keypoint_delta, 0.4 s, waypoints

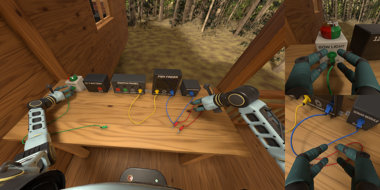R 310 446 324, -20 87 46, 92 0 40, 20, tips 19 -18 131, 19 18 131, -19 18 131, -19 -18 131. L -547 496 504, 13 28 95, 99 1 -14, 20, tips 19 18 131, 19 -18 131, -19 -20 131, -19 20 131. Base. Camera 565, 0 74 67, 100 0 0

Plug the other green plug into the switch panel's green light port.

R500500500496499497504499501t500499501i500500500m500500500r500500500 L494452463543525471538524490t500499500i500501500m500502500r500499500 B500500500
